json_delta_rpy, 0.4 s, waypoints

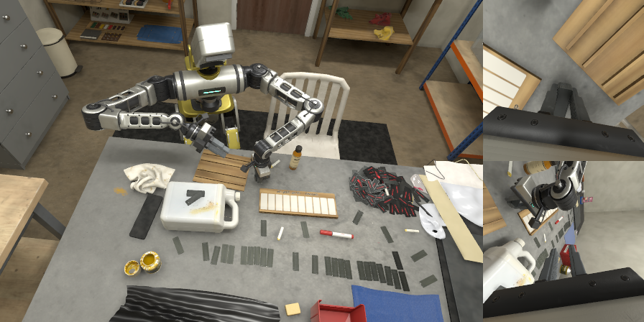R 433 -15 977, 54 73 -41, 10 42 90, 21. L 418 144 725, 0 0 -100, -100 -8 0, 24. Base. Camera 1090 -158 1848, -56 18 -81, 25 97 4

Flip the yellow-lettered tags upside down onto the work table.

{"right": {"position": {"x": 0.9, "y": 0.3, "z": -0.1}}, "left": {"position": {"x": 0.0, "y": 0.0, "z": -12.0}, "rotation": {"roll": -0.2, "pitch": 0.0, "yaw": 0.2}, "grip": 0.00}, "base": {"forward": -0.1, "left": 0.0, "turn_left": 0.0}}
